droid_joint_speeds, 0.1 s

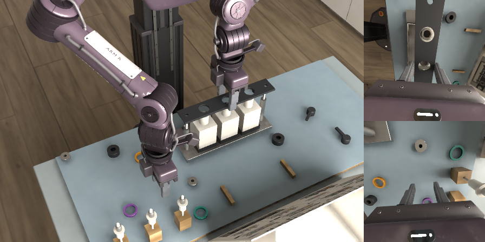R joints 101 41 -128 84 -60 11 -136, 534 -286 919, 0 0 -100, 100 -1 0, 45. L joints 110 4 -113 96 -67 17 91, 428 -38 1019, 0 0 -100, 100 -1 0, 47. Torso joints 808. Base. Camera 1178 -545 1933, -60 30 -74, 45 89 -1

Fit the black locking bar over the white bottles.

[0.00, 0.00, 0.00, -0.01, 0.00, 0.00, 0.00, 0.59, -0.08, -0.02, -0.05, -0.05, 0.04, -0.07, -0.03, 0.67, 0.000, 0.000, 0.000, 0.00]
